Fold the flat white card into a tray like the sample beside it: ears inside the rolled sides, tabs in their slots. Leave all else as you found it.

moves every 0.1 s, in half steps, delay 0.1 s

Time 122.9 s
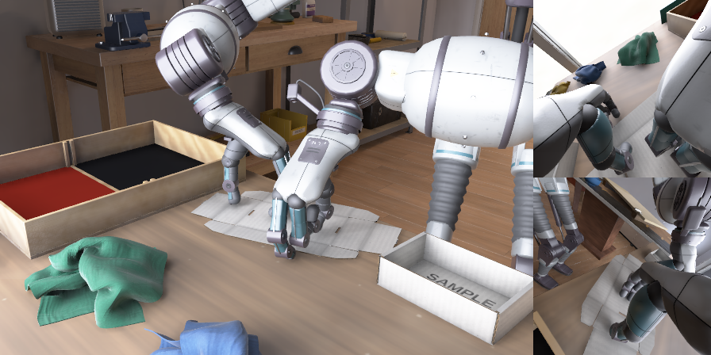C522 R499595457497600501591503458060t522516653i530596653m506598654e479532574 L517597428507599511555487583037t523481641i523400641m508446593e638539406

R496542507i502506502 Li500505502
Ri502507502 L499508502
Ri502508502m500502501 L499504502
L499500502i500504501
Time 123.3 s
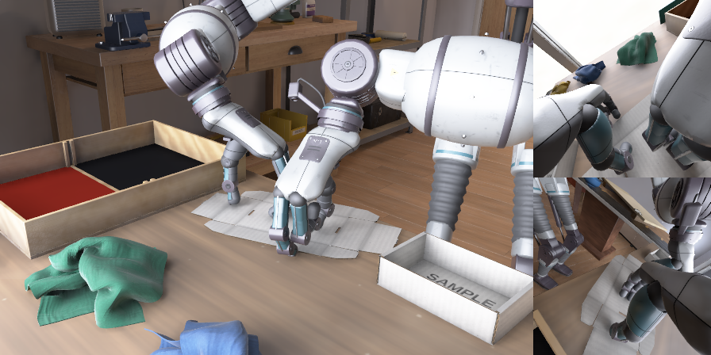C522 R499595457498600500591502459061t522516653i530597654m506599654e479532574 L517597429507599511555487583036t523481641i523403643m508446593e638539406

Ri502508502 L499496502
Ri502509502m499502501 L497492503i500502500
L499488504i500501500
L499486504505500497500i500501499e495490493
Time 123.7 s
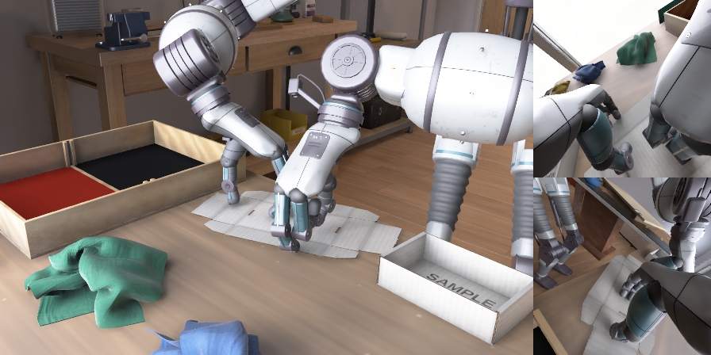C522 R499594457498600500591502459061t522516653i530597654m506599655e479532574 L518596430508599512555486582035t523480641i523404644m508446593e638539406

Ri502510502 L499484504511500493500i500501499e492488494
L497484503519500487500e487488497
L497484503526500482500e480488502
Ri502511501m500501500 L496484505531500479500i501505498
